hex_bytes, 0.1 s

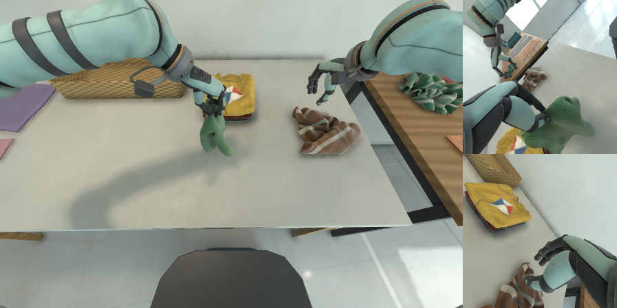R 219 294 352, 0 100 0, -20 0 98, 29, tips 13 19 104, 18 61 105, 3 60 105. L -45 296 289, -1 100 0, -100 -1 -6, 0, tips 12 -33 103, 14 -47 104, 6 -38 53. Base. Head 0 45. Camera 467, 0 86 51, 100 0 0

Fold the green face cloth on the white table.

800800800800800800A1F8008008008008008008008008007FE8057F3800800800FFF800800800800800800800800800800800800800800
